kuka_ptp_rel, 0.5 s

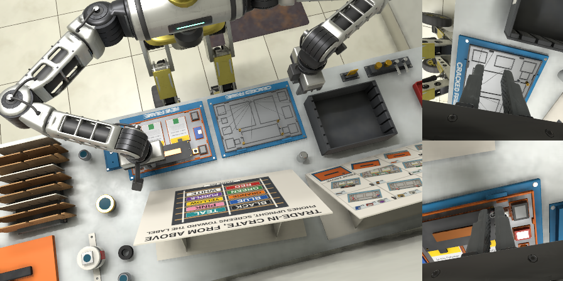R joints 96 53 -93 114 -86 90 -118, 403 -204 30, 0 0 -100, -1 -100 0, 8. L joints 123 70 -102 130 -69 97 -30, 310 255 111, 0 0 -100, 100 -1 0, 25. Torso joints 232. Base. Camera 668 -67 989, -29 5 -96, 25 97 -2

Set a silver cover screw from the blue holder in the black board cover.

R: PTP_REL {A1 -0.17, A2 0.01, A3 -0.04, A4 0.07, A5 -0.17, A6 -0.13, A7 0.05}
R: GRIP(7.2)
